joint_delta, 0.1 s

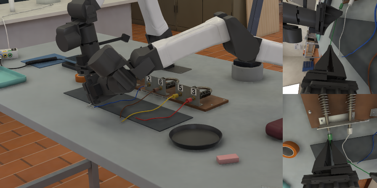R joints -1 22 102 63 85 0, 341 -290 844, -12 10 -99, 4 99 9, 6. L joints 36 73 35 22 30 64, 456 -189 892, -19 -93 -32, -10 34 -93, 1. Camera 1302 758 1293, -68 -65 -33, -68 73 -4

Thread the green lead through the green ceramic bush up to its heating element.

L500500500500500500499
